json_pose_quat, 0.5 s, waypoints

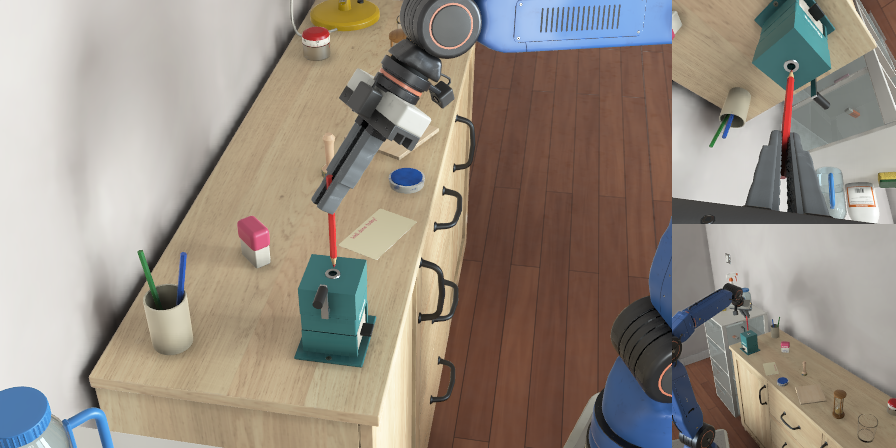R 656 369 245, 32 55 -77, -86 52 1, 7. Camera 70 1248 954, 45 -68 -58, -85 -52 -4
{"arm": {"position": [0.656, 0.369, 0.245], "rotation": [0.290, -0.461, 0.821, 0.171], "gripper": 0.007}}

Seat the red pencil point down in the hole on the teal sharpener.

{"arm": {"position": [0.660, 0.372, 0.215], "rotation": [0.292, -0.458, 0.822, 0.169], "gripper": 0.000}}
